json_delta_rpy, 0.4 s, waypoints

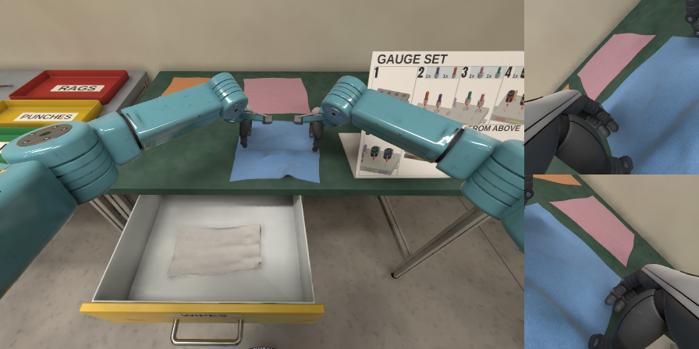R 675 -153 882, 1 0 -100, 100 -8 1, 45, tips 15 17 124, 21 77 125, 4 77 125. L 687 49 881, 1 0 -100, -100 7 -1, 40, tips 16 -21 124, 21 -74 125, 4 -78 125. Base. Head 0 49. Camera 166 0 1311, 66 0 -75, 0 -100 0

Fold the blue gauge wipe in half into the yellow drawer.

{"right": {"position": {"x": 0.0, "y": 0.0, "z": -2.0}, "grip": 0.51, "thumb": {"thumb_x": 0.0, "thumb_y": -2.0, "thumb_z": 0.0}, "index": {"index_x": 0.0, "index_y": 2.0, "index_z": 0.0}, "middle": {"middle_x": 0.0, "middle_y": 2.0, "middle_z": 0.0}}, "left": {"position": {"x": 0.0, "y": 0.0, "z": -2.0}, "rotation": {"roll": 0.0, "pitch": -0.5, "yaw": 0.0}, "grip": 0.50, "thumb": {"thumb_x": -0.3, "thumb_y": 6.5, "thumb_z": 0.4}, "index": {"index_x": 0.0, "index_y": -4.8, "index_z": 0.4}, "middle": {"middle_x": 0.0, "middle_y": -1.1, "middle_z": 0.2}}, "base": {"forward": -0.1, "left": 0.5, "turn_left": 0.0}}
